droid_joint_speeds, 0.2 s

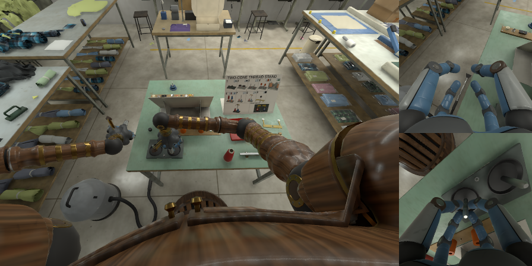R joints 20 48 -89 105 48 -101 81, 508 86 79, 0 -1 -100, 100 0 0, 24, tips 0 -22 179, 22 0 179, 0 22 179, -22 0 179. L joints 65 86 -134 124 -1 -67 -111, 660 381 137, 76 19 -62, 60 -58 55, 44, tips 0 32 179, 32 0 179, 0 -32 179, -32 0 179. Torso joints 420. Base. Head -11 58. Camera 104 -11 869, 51 -11 -85, -20 -98 0

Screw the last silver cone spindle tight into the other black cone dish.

[-0.01, 0.35, -0.30, 0.00, 0.29, 0.29, -1.69, 0.88, 0.000, 0.000, 0.000, 0.000, 0.000, 0.000, 0.000, 0.000, 0.000, 0.000, 0.000, 0.000, 0.00, -0.01, 0.00, -0.01, -0.01, 0.00, 0.00, 0.77, 0.000, 0.000, 0.000, 0.000, 0.000, 0.000, 0.000, 0.000, 0.000, 0.000, 0.000, 0.000, 0.004, 0.000, 0.000, 0.00, 0.00, 0.00]
